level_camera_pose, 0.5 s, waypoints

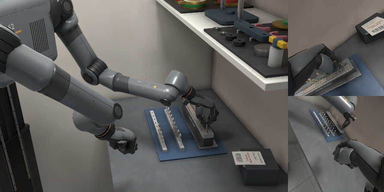R -94 647 882, 1 100 0, 78 0 62, 0, tips 36 77 95, 30 110 121, 6 41 65, -13 37 59. L 220 701 1165, 7 100 1, -98 7 -20, 7, tips 24 -41 123, 24 -55 124, 6 -76 125, -15 -76 121. Base. Camera 804, -2 44 90, 100 4 0
R476662470501600500578500562000t500500500i500500500m500500500r500500500 L555675541507600501402507480007t500500500i500500500m500500500r500500500 B500500500

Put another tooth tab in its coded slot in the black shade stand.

R477662470 L555675541507600501402507480029t500516501i501490500
